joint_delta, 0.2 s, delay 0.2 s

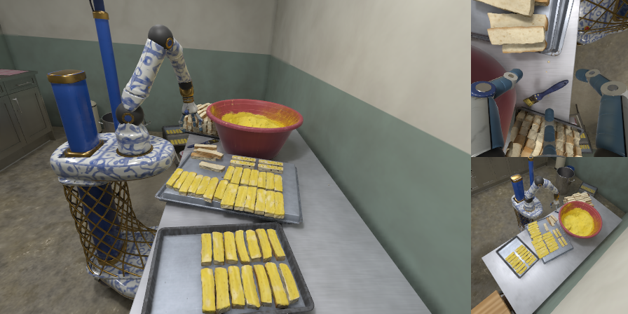R joints -11 23 53 126 141 -45 122, 291 287 985, 15 -4 -99, -84 52 -14, 95, tips 0 -56 147, 48 27 147, -48 27 147. Torso joints 584. Base. Camera 455 -985 1489, 7 88 -47, 100 -4 7

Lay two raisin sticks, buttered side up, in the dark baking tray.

R561415467547444439420516t500494500i507504500m494504500 B500500500
